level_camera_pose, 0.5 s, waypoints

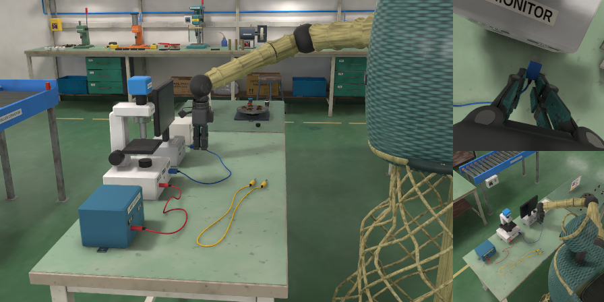R -107 540 1772, -3 100 3, 10 -3 99, 20. Base. Camera 598, 0 31 95, 100 1 0
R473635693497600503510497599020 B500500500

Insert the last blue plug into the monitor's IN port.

R473635693497600503510497599000
